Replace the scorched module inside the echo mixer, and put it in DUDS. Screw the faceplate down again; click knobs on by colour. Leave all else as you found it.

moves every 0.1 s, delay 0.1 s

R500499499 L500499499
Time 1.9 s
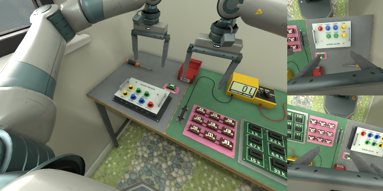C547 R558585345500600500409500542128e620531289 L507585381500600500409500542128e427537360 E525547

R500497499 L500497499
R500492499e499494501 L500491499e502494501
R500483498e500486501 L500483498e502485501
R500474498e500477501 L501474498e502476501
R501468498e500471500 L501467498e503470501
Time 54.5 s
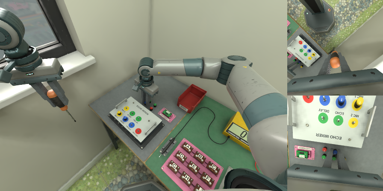C549 R504655364500600500427500569018e586577344 L423596320500600500403500478029e352537275 E488549

hold
hold
hold
R501499499500500500516
hold
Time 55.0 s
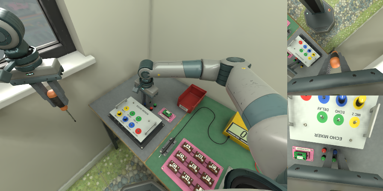C549 R504656364500600500427500569018e586577344 L423596320500600500403500478029e352537275 E488549

hold
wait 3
R500495499
R500489499
R500477499
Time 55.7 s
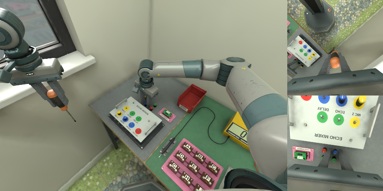C549 R504656364500600500427500569034e586577344 L423596320500600500403500478029e352537275 E488549

R500462499
R497455495e499474506
R492456489
R484466479
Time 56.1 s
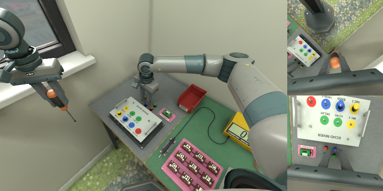C549 R503645363500600501427500569034e586570346 L423596320500600500403500478029e352537275 E488549

R473478467
R465489458
R460495452
R458498450
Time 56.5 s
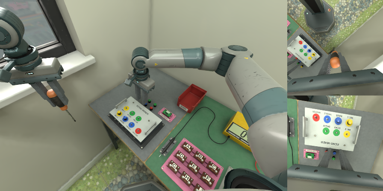C549 R494637353500600501427500569034e577568348 L423596320500600500403500478029e352537275 E488549

R458499450
R462503455
R469511463
R479517474
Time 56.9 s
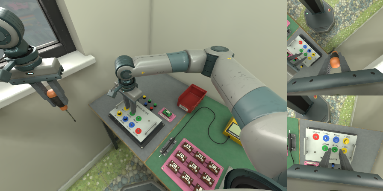C549 R481638338500600501427500569034e564570349 L423596320500600500403500478029e352537275 E488549

R489520485
R496517493
hold
hold
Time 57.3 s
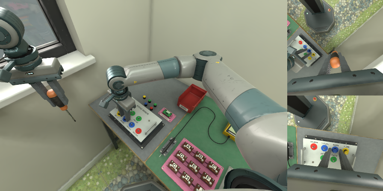C549 R477644333501600500427500569034e560574349 L423596320500600500403500478029e352537275 E488549

hold
hold
R501499500500500500466
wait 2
R501499499
hold
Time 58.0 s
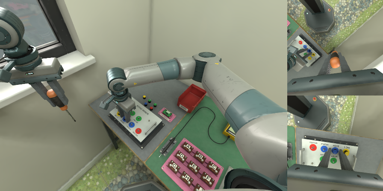C549 R477645333500600500427500569034e560575349 L423596320500600500403500478029e352537275 E488549

hold
hold
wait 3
R501495499
R501488499
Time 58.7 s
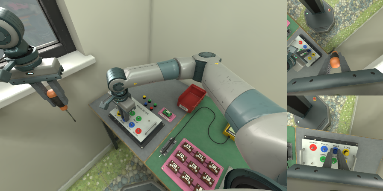C549 R477645333500600500427500569018e560575349 L423596320500600500403500478029e352537275 E488549

R501477500
R502465500
R505466507
R510474518
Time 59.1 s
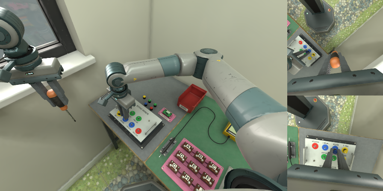C549 R477636333500600500427500569018e560569350 L423596320500600500402500478029e352537275 E488549

R518487533
R525497547
R530503557
R532506563
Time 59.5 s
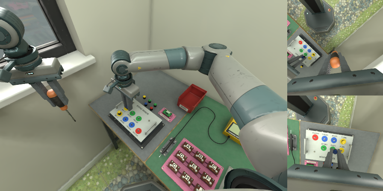C549 R484633347500600500427501569018e568567350 L423596320500600500403500478029e352537275 E488549

R532509563
R531513559
R526522549
R519536534
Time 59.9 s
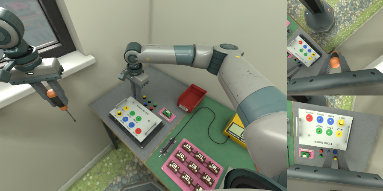C549 R493638366500600499427501569018e576567348 L423596320500600500402500478029e352537275 E488549

R511543520
R505543508
R503535503
R501527500
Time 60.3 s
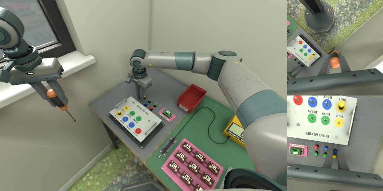C549 R496651371501600500427501569018e576574347 L423596320500600500403500478029e352537274 E488549

R501518499
hold
hold
hold
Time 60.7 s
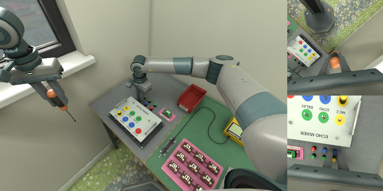C549 R496656371500600500427500569018e576577346 L423596320500600500403500478029e352537275 E488549

hold
R501499499500500500516
hold
hold
hold
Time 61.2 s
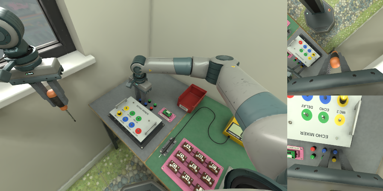C549 R496656371501600500427500569034e576577346 L423596320500600500403500478029e352537275 E488549

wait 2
R500496499
R500489499
R500477499
R501462499
R497455495
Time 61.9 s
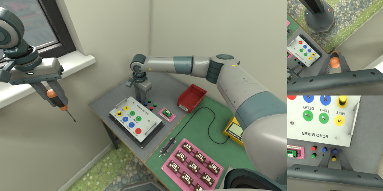C549 R496652371501600500427500569034e577574347 L423596320500600500403500478029e352537274 E488549

R492455490
R483466479
R473479468
R464489459
